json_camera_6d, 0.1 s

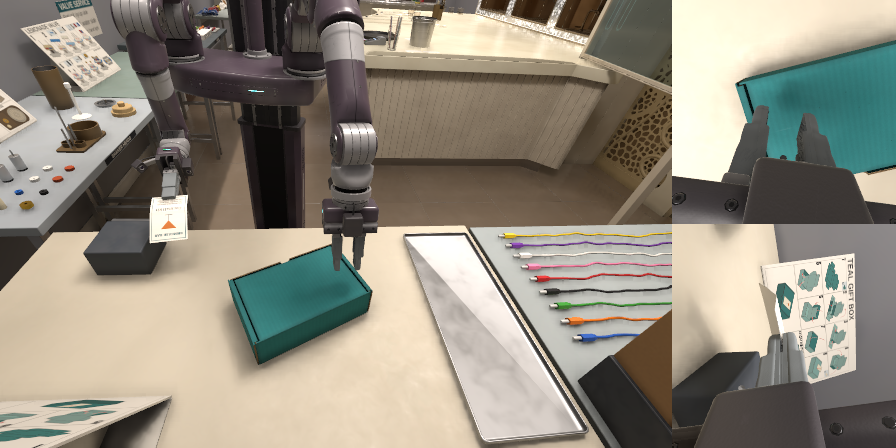R -385 -64 719, 23 78 -58, 11 -62 -78, 0. L 21 72 598, -3 90 44, -99 2 -12, 28. Base. Camera 581, 6 -77 -64
{"right": {"position": [-0.385, -0.064, 0.719], "rotation": [0.967, -0.115, 0.229, 0.111, -0.616, -0.780], "gripper": 0.000}, "left": {"position": [0.021, 0.072, 0.598], "rotation": [0.114, 0.441, -0.890, -0.993, 0.020, -0.117], "gripper": 0.028}, "base": [0.000, 0.000, 0.000]}

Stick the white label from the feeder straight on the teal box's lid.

{"right": {"position": [-0.332, -0.049, 0.704], "rotation": [0.941, -0.171, 0.291, 0.132, -0.608, -0.783], "gripper": 0.000}, "left": {"position": [0.021, 0.072, 0.598], "rotation": [0.113, 0.440, -0.891, -0.993, 0.018, -0.117], "gripper": 0.028}, "base": [0.000, 0.000, 0.000]}
